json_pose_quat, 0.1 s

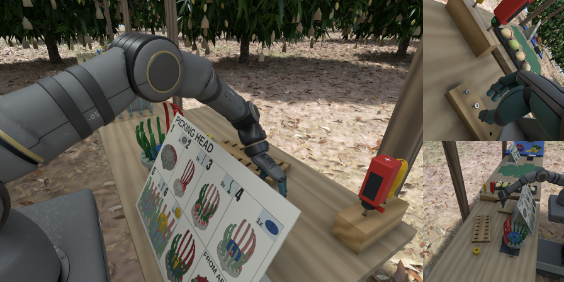R 569 58 77, -9 -2 -100, 20 -98 0, 26, tips 12 20 105, 20 59 105, 6 58 105. Base. Camera 210 -277 479, 43 78 -46, 87 -49 0
{"arm": {"position": [0.569, 0.058, 0.077], "rotation": [0.004, 0.994, 0.099, -0.045], "gripper": 0.026, "thumb": [0.012, 0.020, 0.105], "index": [0.020, 0.059, 0.105], "middle": [0.006, 0.058, 0.105]}, "base": [0.000, 0.000, 0.000]}

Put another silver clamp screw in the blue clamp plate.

{"arm": {"position": [0.569, 0.053, 0.054], "rotation": [0.005, 0.994, 0.100, -0.043]}}
